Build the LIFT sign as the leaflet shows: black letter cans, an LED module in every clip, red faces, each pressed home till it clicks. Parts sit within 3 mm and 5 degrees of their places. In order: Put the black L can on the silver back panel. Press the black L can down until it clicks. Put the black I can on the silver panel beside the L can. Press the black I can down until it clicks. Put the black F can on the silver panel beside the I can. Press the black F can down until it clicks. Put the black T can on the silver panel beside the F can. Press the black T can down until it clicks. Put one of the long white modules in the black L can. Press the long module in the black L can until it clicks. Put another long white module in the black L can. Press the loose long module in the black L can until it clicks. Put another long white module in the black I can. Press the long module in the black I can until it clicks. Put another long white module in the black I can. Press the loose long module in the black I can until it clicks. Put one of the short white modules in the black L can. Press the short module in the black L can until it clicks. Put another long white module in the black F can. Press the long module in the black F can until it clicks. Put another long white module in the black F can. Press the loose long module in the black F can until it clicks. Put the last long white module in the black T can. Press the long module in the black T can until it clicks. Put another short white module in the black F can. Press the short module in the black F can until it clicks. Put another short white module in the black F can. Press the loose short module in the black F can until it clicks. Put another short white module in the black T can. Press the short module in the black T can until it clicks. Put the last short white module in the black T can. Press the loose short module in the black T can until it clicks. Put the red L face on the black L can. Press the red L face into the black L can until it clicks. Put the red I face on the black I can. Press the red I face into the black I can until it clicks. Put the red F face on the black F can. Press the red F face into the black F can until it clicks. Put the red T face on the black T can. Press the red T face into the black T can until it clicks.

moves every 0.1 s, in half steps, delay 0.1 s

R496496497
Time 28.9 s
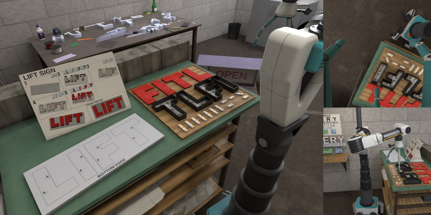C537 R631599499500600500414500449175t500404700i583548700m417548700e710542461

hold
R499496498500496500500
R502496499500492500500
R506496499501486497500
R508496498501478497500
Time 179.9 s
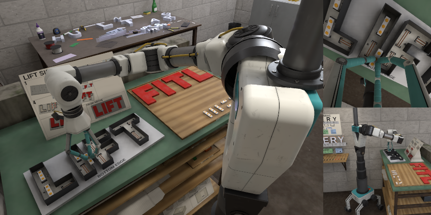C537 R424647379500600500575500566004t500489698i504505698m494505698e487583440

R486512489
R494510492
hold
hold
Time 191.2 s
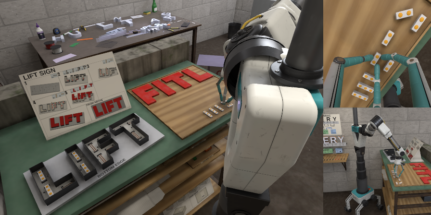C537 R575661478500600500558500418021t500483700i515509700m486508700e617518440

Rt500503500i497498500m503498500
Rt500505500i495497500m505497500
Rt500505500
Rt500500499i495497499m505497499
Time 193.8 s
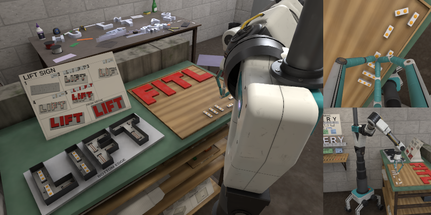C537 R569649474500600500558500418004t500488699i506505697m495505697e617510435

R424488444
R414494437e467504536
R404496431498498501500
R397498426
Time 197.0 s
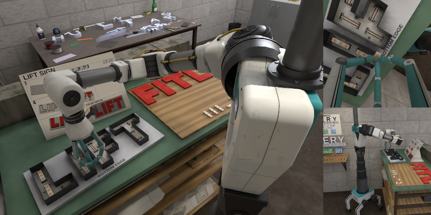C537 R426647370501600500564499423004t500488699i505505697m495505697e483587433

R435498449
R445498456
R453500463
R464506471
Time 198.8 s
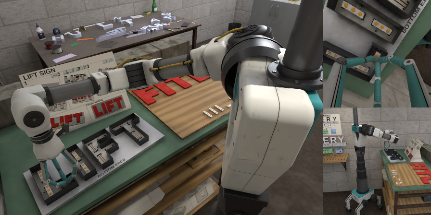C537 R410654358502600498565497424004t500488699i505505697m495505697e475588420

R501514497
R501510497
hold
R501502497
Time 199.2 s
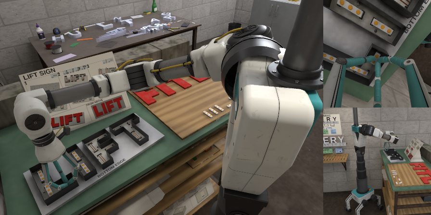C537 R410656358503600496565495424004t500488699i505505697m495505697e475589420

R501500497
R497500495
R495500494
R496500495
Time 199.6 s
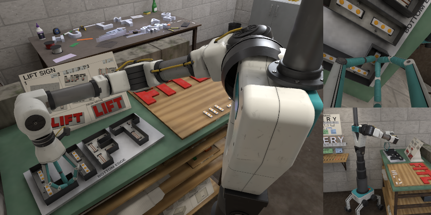C537 R410657358503600496565495424004t500488699i505505697m496505697e475589419

R496500497500498500500
R498500501500494500500
R499500503501496502500
R499500503504504503500
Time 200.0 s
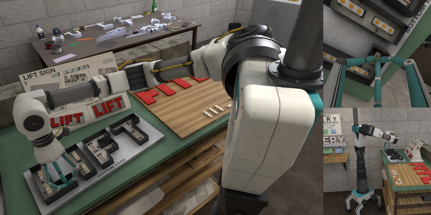C537 R409657358503600496566495425004t500489698i505505697m496505697e475589419

R502502499
R504502498506500504500
hold
R501502497504500503500
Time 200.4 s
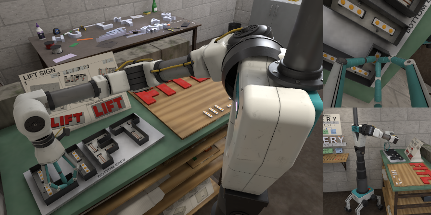C537 R409657358501600499565498424004t500489698i505506697m496506697e475589419

R501502497501504502500
R503502496500502500500
hold
hold
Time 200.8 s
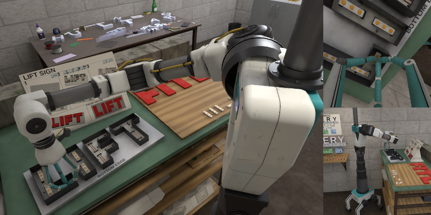C537 R409657358501600499565499424004t500489698i505506697m496506697e475589419

hold
R503500496i496495498m503495498
R503498496t500502500i501498500m499497500
R501496497t500498501i505500502m494500502
R502494499t500496501i507501502m492501502
R502490499t500496501i508502502m492502502
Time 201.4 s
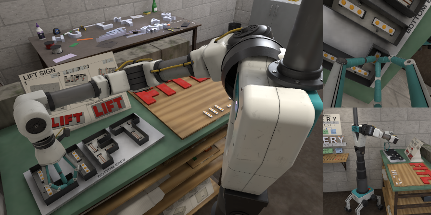C537 R410657358501600499565499424007t500489699i507506698m493506698e474589419

R501488497501500502500t500501501i503501501m500499501
R499488498t500503500m504498500
R499492498t500505500i499500500
R498496501t500505500m505497500
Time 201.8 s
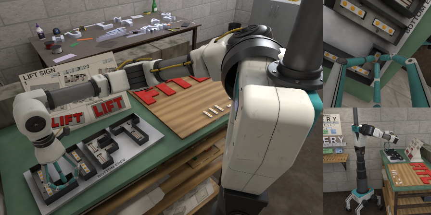C537 R409656359500600500565500424010t500489699i512507700m491505700e474588420

Rt500504500m504498500
R500500500t500505500m504498500
R501502497t500502500m501500500
R501506497t500504498i493496498m506496497
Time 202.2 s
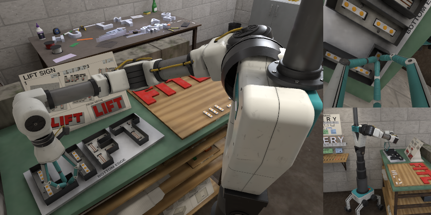C537 R409656359500600500565500424004t500494700i512507700m495504700e474588420

R501510497t500508497i488493496m512492495
R501514497t500509497i488493496m512492495
R504516498t500503499i498499499m505496498
R504520498t500505498i496498498m506495497
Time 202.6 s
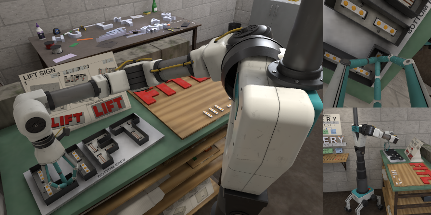C537 R409657359500600499565500424000t500496699i506503698m497503699e474589419

R504524498t500508497i492496497m511492496
R502524499
hold
hold
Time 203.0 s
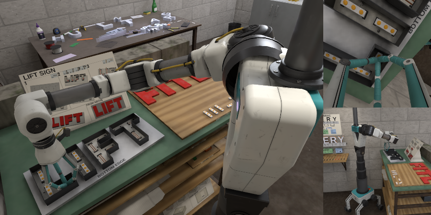C537 R409657359499600499565500424000t500496698i506503698m497504698e475589419

R504514498
R504502498m510492496
R504482498t500503499i496498498m505495498
R504458500502498499500t500494500i503502500m495501500
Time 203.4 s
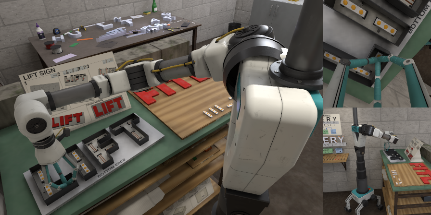C537 R409657359500600499565500424000t500496698i506503698m497503698e474589419

R517446507502496499500t500488501i508505502m489505501
R533448517500490500500t500489501i508505502m489505501
R558468536500484500500t500493501
R578482551500478500500
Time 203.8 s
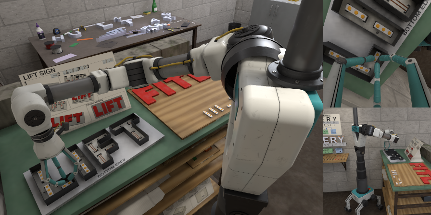C537 R412650361500600500567500426019t500484699i514508700m486508700e476586425

R596494565500472500500
R607496568501468497500
R613498572501466497500
R613498572501466497500
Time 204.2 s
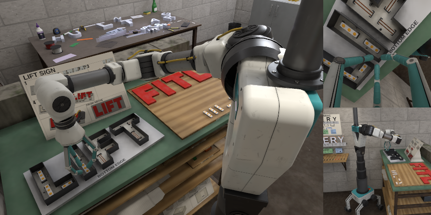C537 R428648372499600500579500438021t500483700i515508700m485508700e489586440

R614498574499466498500
R613498572499466498500
R613498572501466497500
R613498572501466497500
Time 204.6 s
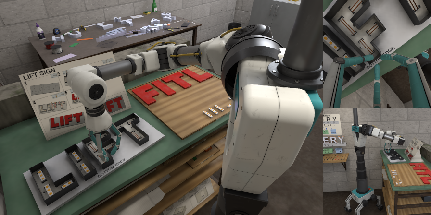C537 R447648385499600500590500456021t500483700i515508700m485508700e506583455

R613498572501466497500
R613498572499468498500
R613498572500468500500
R614498574500466500500
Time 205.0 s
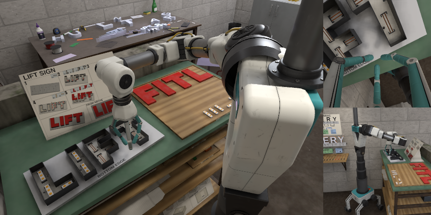C537 R466648398500600500597500475021t500483700i515508700m485508700e528577466

R612498575502466499500
R613498572501466497500
R613498572501466497500
R613496572499466498500
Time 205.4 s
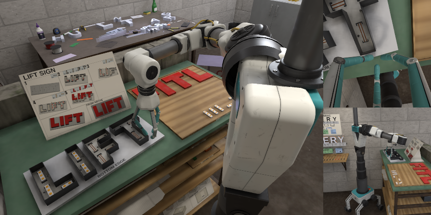C537 R486649412500600500600500495021t500483700i515508700m485508700e553565472

R613496572500466500500
R613496572500468500500
R611498573500468500500
R611498573500466500500e636382445
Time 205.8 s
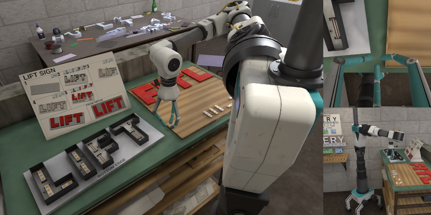C537 R505648425500600500599500515021t500483700i515508700m485508700e579546469

R611498573500466500500
R613498572500466500500
R614496574500466500500
R611498573502466499500
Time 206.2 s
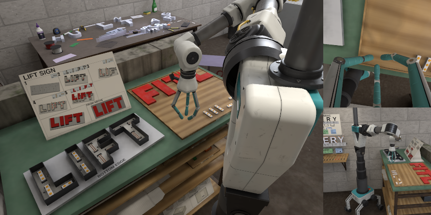C537 R524649438500600500594500534021t500483700i515508700m485508700e599527457

R608502572502468499500e567426427
R602510568500470500500e554448438
R585524556500474500500
R567534541500480500500
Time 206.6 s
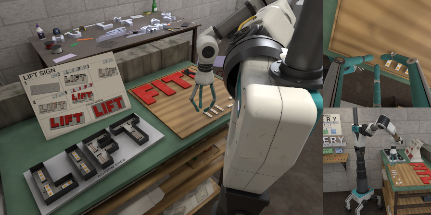C537 R543650451500600500586500551021t500483700i515508700m485508700e609516446

R538536524500486500500
R519530511
R505518502
hold
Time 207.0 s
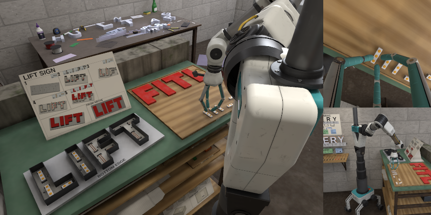C537 R550656455500600500581501558021t500483700i515508700m485508700e609517447

hold
hold
R498504496
R499510498
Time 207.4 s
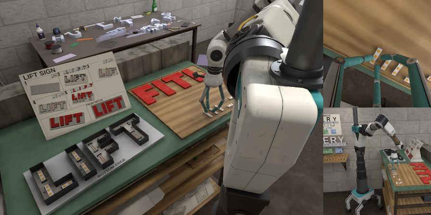C537 R550656455500600500581500558021t500483700i515508700m485508700e609517447

R499516498
R499518498
R499516498
R499512498
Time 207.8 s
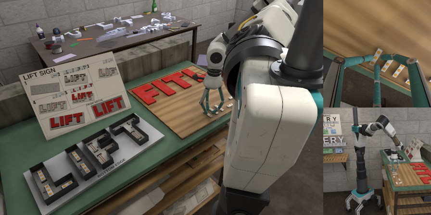C537 R550660455500600500581500558021t500483700i515508700m485508700e608519449

R499508498
R498506496
hold
hold
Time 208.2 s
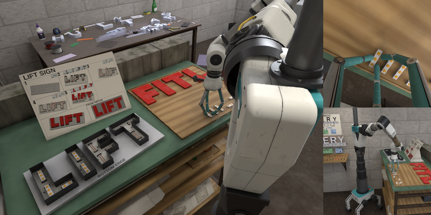C537 R550661456500600500581500558021t500483700i515508700m485508700e607520450

hold
Rt500503500i497498500m503499500
Rt500505500i495497500m505497500
Rt500505500
Rt500501499i498499499m501499499
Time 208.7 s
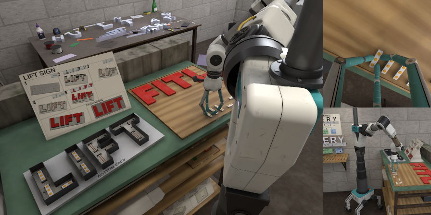C537 R550661455500600500581500558017t500485700i512508700m487508700e607520450

Rt500505498i494496497m506496497
Rt500508497i491494496m510494496
hold
R499496498
R499492498t500507498m503495498
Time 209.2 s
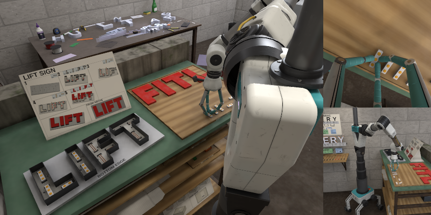C537 R550661455500600500581500558008t500487699i507506698m494506698e607519450

R498486496i495495498m505495498
R498478496t500507498i494495497m506495497
R498472496
R499472498
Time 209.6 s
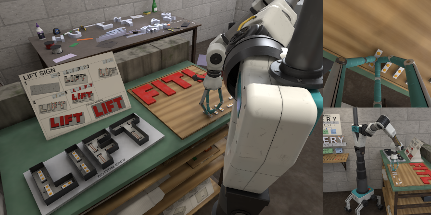C537 R550659455500600500581500558004t500488698i505505697m495505697e608518448

R499480498
hold
hold
hold
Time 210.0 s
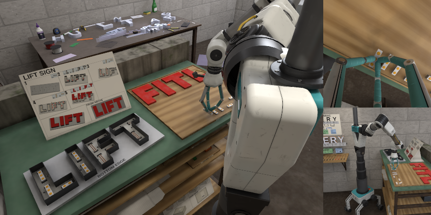C537 R550656455500600500581500558004t500488698i505505697m495505697e609516447

R499494498
R498488496e505504496
R496480495e507500492
R489474492e507498492
R479468488e503498496
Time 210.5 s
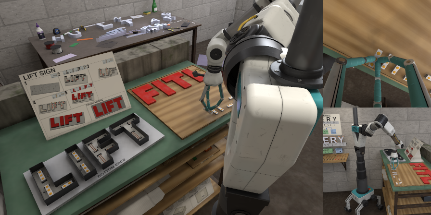C537 R549654455500600500581500558004t500488698i505505697m495505697e610515445

R465466484e499502503
R449468478500498500500
R436474473
R420482468
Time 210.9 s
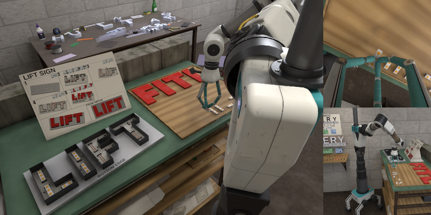C537 R543648453500600500581500558004t500488698i505505697m495505697e609516447

R409490464499498498500
R397494457
R389498454500496500500
R380498450
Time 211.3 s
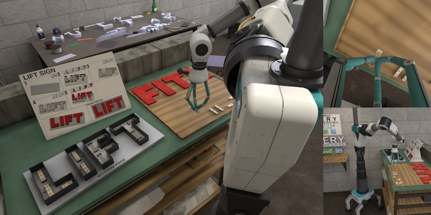C537 R528647447500600500580500559004t500488698i505505697m495505697e598526458

R374498448
R370498448502498499500
R370498448502496499500
R371498445
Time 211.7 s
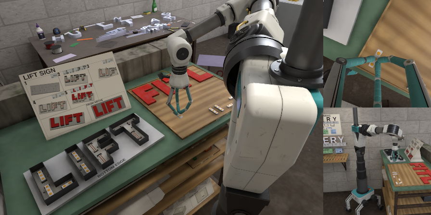C537 R506647438501600500579500561004t500488698i505505697m495505697e580545469

R371498445501496502500
R371498445
R372498447e368590502
R374496446501498502500
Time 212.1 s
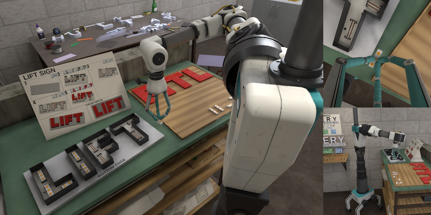C537 R484647429500600500578500562004t500488698i505505697m495505697e557564472

R374496446503496501500
R374496446
R374498446501496502500
R377498449
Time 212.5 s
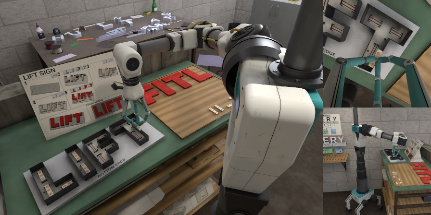C537 R461647420501600500577499564004t500488698i505505697m495505697e532576468

R382498450
R390496453501498502500
R399496458
R410498461501496502500
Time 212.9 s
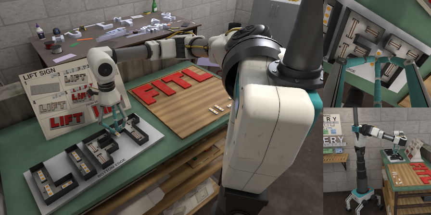C537 R441647412501600500576500565004t500488698i505505697m495505697e513581459

R421498465
R434498470
R443500474
R457506481
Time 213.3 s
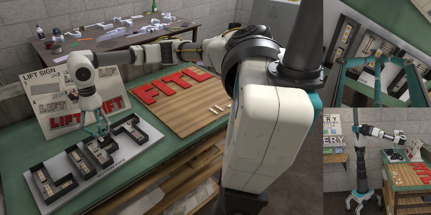C537 R427647407501600500575500566004t500488698i505505697m495505697e501582452

R468510484
R481512489
R490510494
R498506496
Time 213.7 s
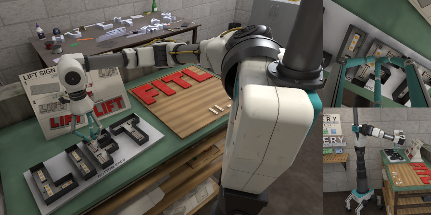C537 R421649404500600500575500566004t500488698i505505697m495505697e498583450

hold
hold
hold
hold
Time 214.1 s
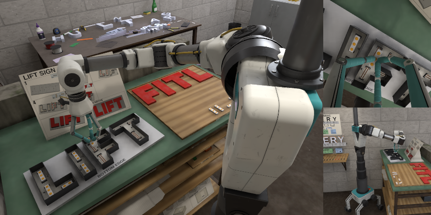C537 R421650404500600500575500566004t500488698i505505697m495505697e498583450

hold
hold
R503496496
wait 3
R502506499501500497500
R500516500503500496500
R500526500505500496500
R499528498
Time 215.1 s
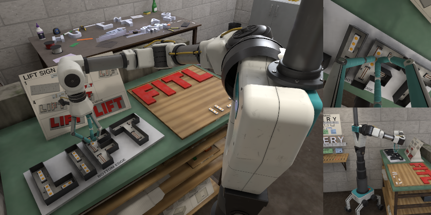C537 R422652405501600501575499566004t500488698i505505697m495505697e497583449

R501522497503500496500
R501516497
R501510497
R501508497502500499500
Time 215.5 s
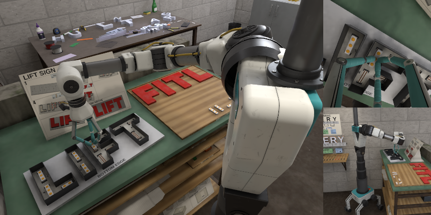C537 R421656405503600502575496566004t500488698i505505697m495505697e496585448

R503504496
hold
R505500496
R505500493
